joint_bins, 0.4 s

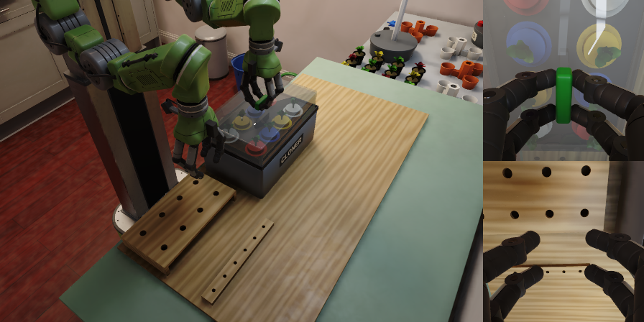R joints 5 -8 72 52 110 160 15, 514 -238 199, 0 0 -100, 1 100 0, 40, tips 18 -28 147, 18 28 146, -18 28 146, -18 -28 146. L joints -23 -4 79 38 120 147 -37, 505 24 205, 1 1 -100, 100 -1 1, 8, tips 19 12 145, 18 -12 145, -18 -12 146, -18 12 146. Torso joints 816. Base. Camera 934 -642 774, -43 56 -71, 82 58 -3

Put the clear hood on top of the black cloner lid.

128 128 128 128 128 128 128 81 128 128 128 128 128 128 128 128 128 128 128 128 128 128 130 127 127 129 127 28 128 142 132 128 110 135 128 110 135 128 146 135 128 128 128 128
